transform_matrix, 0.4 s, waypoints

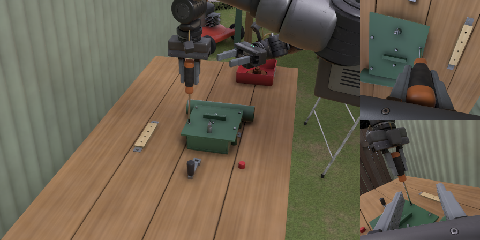R 500 -123 191, 40 91 0, 91 -40 0, 54. L 513 75 199, 2 -4 -100, 95 32 1, 29. Base. Camera -109 1059 721, 48 -72 -49, -83 -55 -1
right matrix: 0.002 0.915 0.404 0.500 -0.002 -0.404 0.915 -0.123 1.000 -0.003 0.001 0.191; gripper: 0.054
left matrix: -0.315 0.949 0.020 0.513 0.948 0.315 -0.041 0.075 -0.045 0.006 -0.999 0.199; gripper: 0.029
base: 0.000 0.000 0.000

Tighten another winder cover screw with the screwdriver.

right matrix: 0.004 0.915 0.404 0.501 -0.001 -0.404 0.915 -0.123 1.000 -0.004 -0.001 0.191
left matrix: 0.563 0.826 -0.021 0.513 0.826 -0.563 -0.037 0.075 -0.042 0.004 -0.999 0.197; gripper: 0.000
